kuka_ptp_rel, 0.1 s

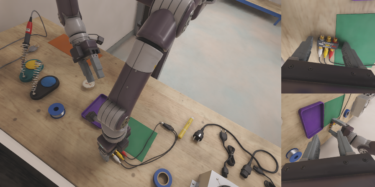R joints -7 54 39 88 123 55 -121, 453 14 130, 34 74 -58, -25 67 70, 44. L joints 0 102 -12 47 -7 42 83, 595 209 18, 3 8 -100, -98 21 -1, 74. Torso joints 908. Camera 749 288 588, -58 -17 -79, -50 85 18

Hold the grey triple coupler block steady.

L: PTP_REL {A1 0.00, A2 0.02, A3 0.00, A4 -0.06, A5 0.01, A6 0.04, A7 -0.01}
